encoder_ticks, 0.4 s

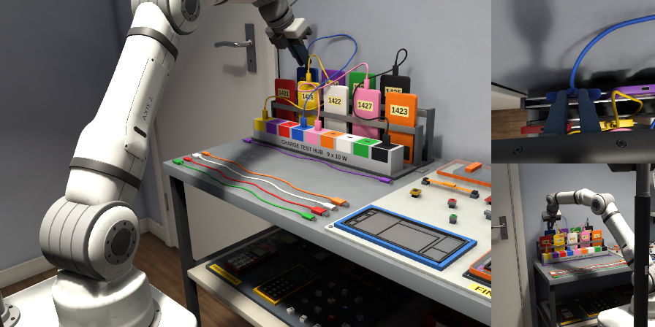R joints -18 33 60 -15 56 27, 777 178 988, 56 -5 -82, -8 -100 1, 11. Torso joints 266. Base. Camera -181 -621 1152, 63 70 -34, 72 -69 -7
1846,2423,2727,1872,2687,2360,11,266,0,0,2048

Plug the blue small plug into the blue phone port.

1846,2424,2722,1872,2690,2359,28,266,0,0,2048
